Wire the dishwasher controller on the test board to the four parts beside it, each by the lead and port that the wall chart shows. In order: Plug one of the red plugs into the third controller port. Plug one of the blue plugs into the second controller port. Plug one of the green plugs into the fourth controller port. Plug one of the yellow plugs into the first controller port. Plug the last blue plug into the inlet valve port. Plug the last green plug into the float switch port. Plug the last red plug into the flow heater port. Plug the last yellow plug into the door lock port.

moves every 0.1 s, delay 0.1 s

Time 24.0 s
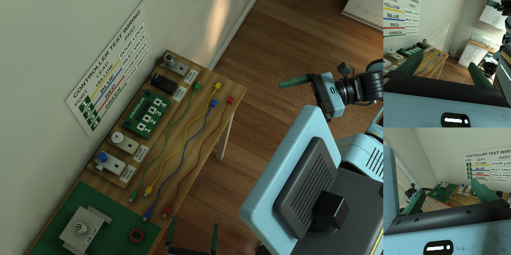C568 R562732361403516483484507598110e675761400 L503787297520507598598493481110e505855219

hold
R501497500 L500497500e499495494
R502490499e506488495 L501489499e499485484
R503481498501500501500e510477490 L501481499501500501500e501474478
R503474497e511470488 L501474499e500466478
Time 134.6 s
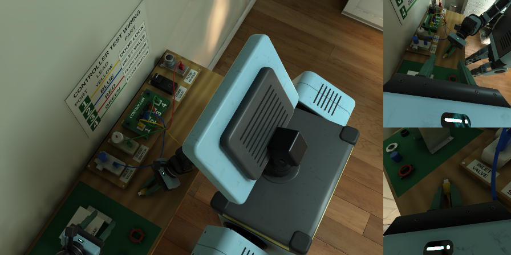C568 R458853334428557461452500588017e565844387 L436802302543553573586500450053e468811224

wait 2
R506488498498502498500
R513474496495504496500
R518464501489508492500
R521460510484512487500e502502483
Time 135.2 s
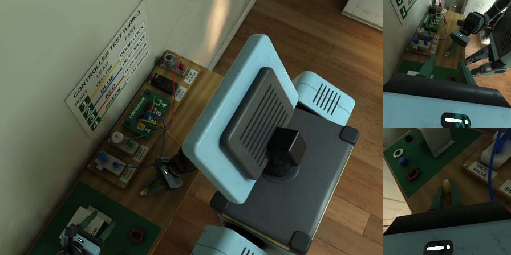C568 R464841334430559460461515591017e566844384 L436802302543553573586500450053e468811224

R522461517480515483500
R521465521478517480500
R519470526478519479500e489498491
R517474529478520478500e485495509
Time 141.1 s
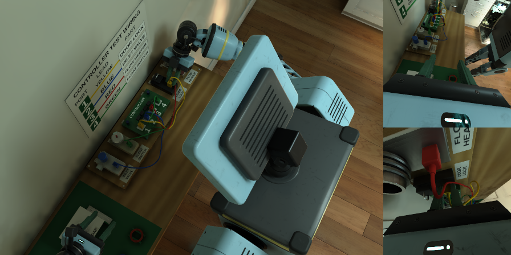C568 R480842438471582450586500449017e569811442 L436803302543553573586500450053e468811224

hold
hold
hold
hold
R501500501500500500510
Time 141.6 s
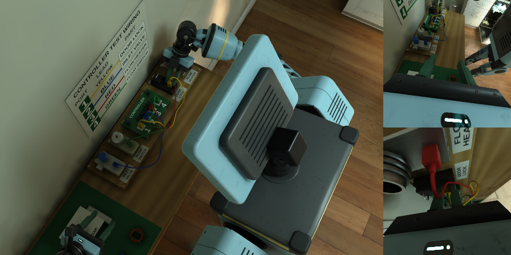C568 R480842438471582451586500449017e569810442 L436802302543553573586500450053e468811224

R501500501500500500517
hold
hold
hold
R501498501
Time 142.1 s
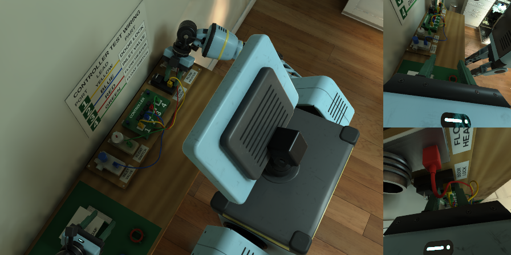C568 R480842438471582451586500449034e569810442 L436802302543553573586500450053e468811224

R505486507
R510471514500499500500
R516458516501498501500
R521453514501494504505e511485511
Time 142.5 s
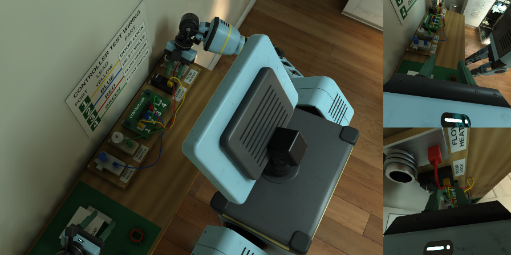C568 R485831443471582451587501450034e572806445 L436802302543553573586500450053e468811224

R519462508504483512500
R514475502506473519508
R511483498507468523500
R510485497508468524500
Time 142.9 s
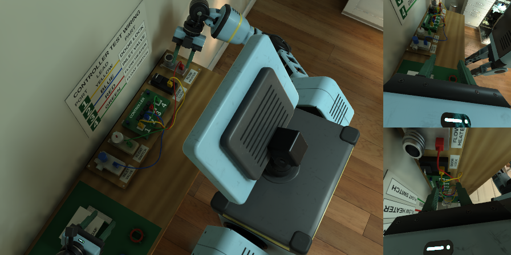C568 R492818445468578446594531489043e576802448 L436802302543553573586500450053e468811224

R510488496509469525500
R510489497509469526505
R510490497509469526500
R510490498510470526500
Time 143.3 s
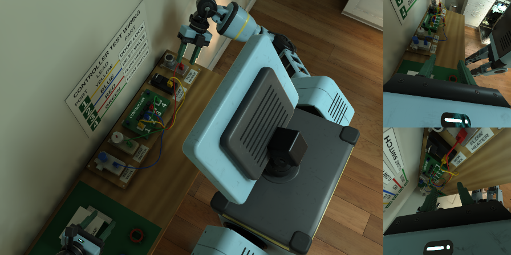C568 R496813444466573442575559530048e581803448 L436802302543553573586500450053e468811224

R510492498510471527500
R511492497510471528505
R511493498510472528500e515496502
R511493499511472528500e516494503
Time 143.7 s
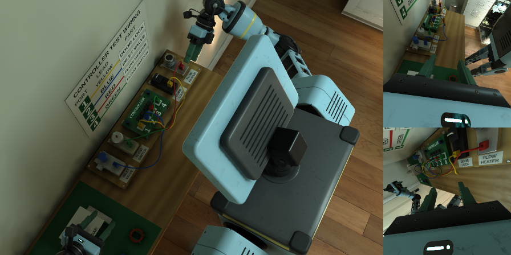C568 R500810443463568437527573563053e586803448 L436802302543553573586500450053e468811224

R511493499511473529500
R511494499511474530500
R512493499512474530500
R513494499512474530503e513501499
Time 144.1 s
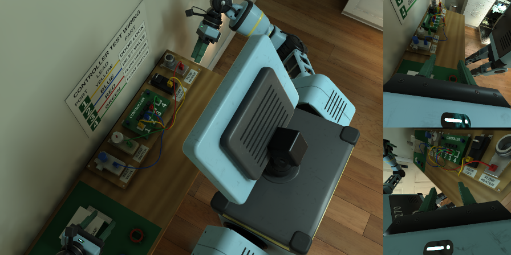C568 R506806442460561432462556573053e591804448 L436802302543553573586500450053e469811224

R514494499512475531500e516498500
R516494500512476531500
R517494500512478530500
R518495500511481527500e515503497
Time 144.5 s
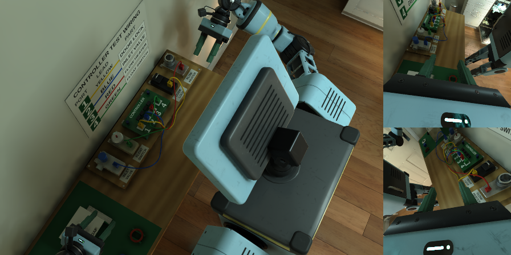C568 R513804442457555428421517560056e597804447 L436802302543553573586500450053e469811224

R518495501508486520500e519495500
R516495501505491512500e517493501
R510497500502496505500
hold
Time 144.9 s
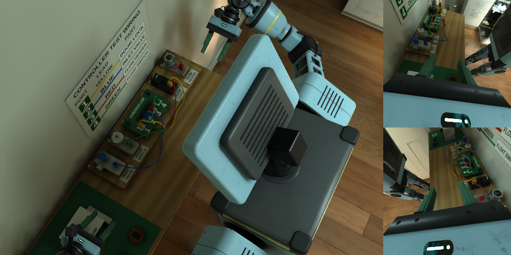C568 R519803442457553427414500551056e604803447 L436802302543553573586500450053e468811224

hold
R499500500500500500500
R500500500
hold
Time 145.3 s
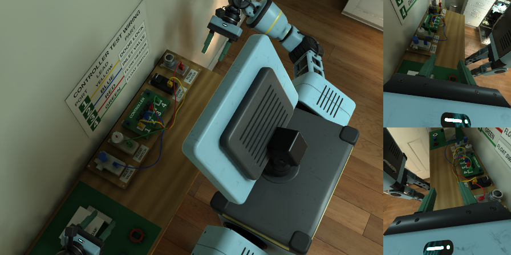C568 R519803442457553427414500551056e604803447 L436802302543553573586500450053e468811224

hold
hold
hold
hold
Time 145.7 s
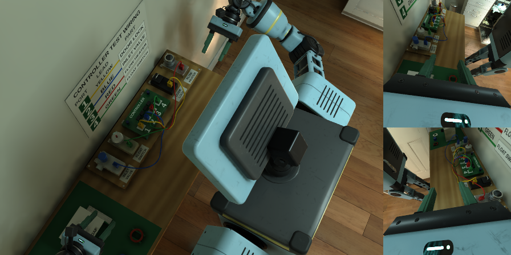C568 R519802442457553427414500551056e604803447 L436802302543553573586500450053e468811224

hold
hold
hold
hold
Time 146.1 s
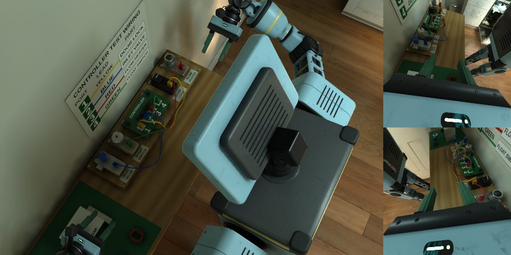C568 R519803442457553427414500551056e604803447 L436802302543553573586500450053e468811224

done
